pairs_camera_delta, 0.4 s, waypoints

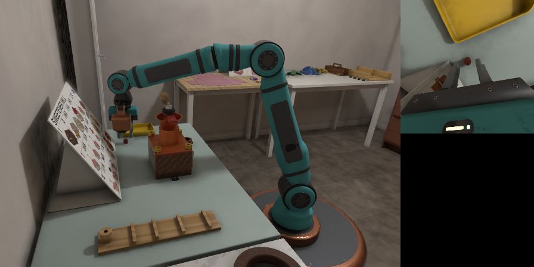R -314 6 1149, -4 92 39, 98 -3 18, 38. Base. Camera 506, 4 -92 -39

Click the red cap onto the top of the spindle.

position x=-1 y=+20 z=+8 rotation rx=+0.3 ry=-0.1 rz=+0.3 | base forward=+0 left=+0 turn_left=+0.0
